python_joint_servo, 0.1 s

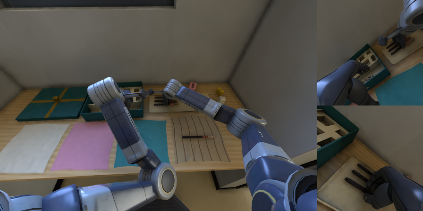R joints 21 67 -80 71 35 -68 54, 633 -77 865, 0 0 -100, 100 -1 0, 18, tips 14 30 124, 21 64 125, 4 64 126, -12 64 121, -27 66 109. L joints -60 55 56 113 -44 -98 -24, 482 114 989, 0 0 -100, -100 0 0, 96, tips 15 12 123, 21 -106 124, 4 -106 125, -13 -107 122, -28 -104 102. Torso joints 556. Base. Camera 113 -5 1416, 67 -4 -74, -5 -100 0
right.servo_j([0.361, 1.166, -1.390, 1.247, 0.618, -1.188, 0.942])
right.gripper.move(0.018)
right.move_thumb(0.014, 0.030, 0.124)
right.move_index(0.021, 0.064, 0.125)
right.move_middle(0.004, 0.064, 0.126)
right.move_ring(-0.012, 0.064, 0.121)
right.move_little(-0.027, 0.066, 0.109)
left.servo_j([-1.040, 0.961, 0.973, 1.974, -0.769, -1.702, -0.423])
left.gripper.move(0.096)
left.move_thumb(0.015, 0.012, 0.123)
left.move_index(0.021, -0.106, 0.124)
left.move_middle(0.004, -0.106, 0.125)
left.move_ring(-0.013, -0.107, 0.122)
left.move_little(-0.028, -0.104, 0.102)
torso.move(0.556)
base.move(0.000, 0.000, 0.000)

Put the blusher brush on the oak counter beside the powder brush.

right.servo_j([0.357, 1.159, -1.393, 1.239, 0.611, -1.180, 0.944])
right.move_thumb(0.015, 0.030, 0.124)
right.move_ring(-0.012, 0.065, 0.121)
left.servo_j([-1.039, 0.961, 0.973, 1.973, -0.769, -1.701, -0.423])
